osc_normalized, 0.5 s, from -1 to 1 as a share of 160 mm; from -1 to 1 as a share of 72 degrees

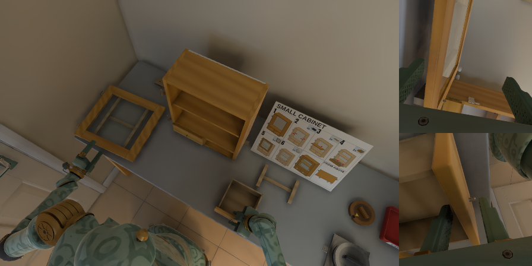R 370 -206 60, -1 46 -89, -100 -2 0, 36. L 320 514 78, 99 9 -13, 13 1 99, 103. Base. Camera 207 -136 1181, 36 21 -91, 50 -86 -1

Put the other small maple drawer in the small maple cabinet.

[-0.004, 0.001, 0.021, 0.000, 0.000, 0.000, 1.00, 0.000, 0.000, 0.000, 0.000, 0.000, 0.000, -0.87, 0.000, 0.000, 0.000]
